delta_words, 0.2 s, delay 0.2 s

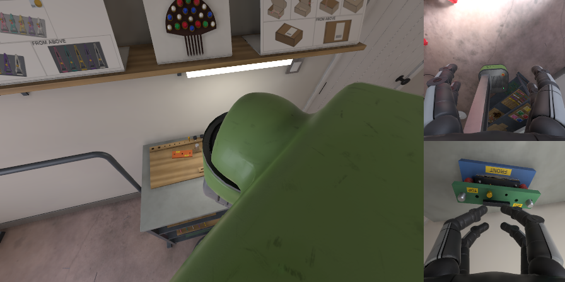R 260 683 652, 0 93 38, -100 1 -2, 22, tips 18 -19 147, 18 19 147, -18 19 146, -18 -19 147. L -299 606 -562, 0 100 0, -82 0 58, 126, tips 18 74 147, 18 -74 147, -18 -74 147, -18 74 147. Base. Head -60 52. Camera 1666, 0 78 62, 100 0 0

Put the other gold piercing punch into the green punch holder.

R left 84 up 22 near 19 cw 4 close 1t500500500i500500500m500500500r500500500 L left 1 down 1 near 1 tipaway 0 B500500500 E499500
